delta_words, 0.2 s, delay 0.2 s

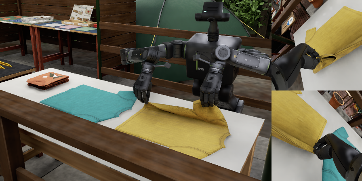R 58 545 1265, 12 98 18, -53 21 -82, 0, tips 18 47 122, 22 59 126, 5 53 124, -12 50 122, -28 52 109. L 313 488 1104, 9 98 15, 54 -18 82, 0, tips 17 -46 121, 22 -58 127, 5 -52 124, -12 -49 122, -27 -50 109. Base. Camera 600, 0 36 93, 100 -1 0

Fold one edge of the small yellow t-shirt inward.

R left 2 near 2 tipaway 1t503529483i497476489m500493496r500500500l500500500 L left 2 down 1 near 4 tipaway 0t503471483i497526489m500507496r500499500l500500500 B500500500
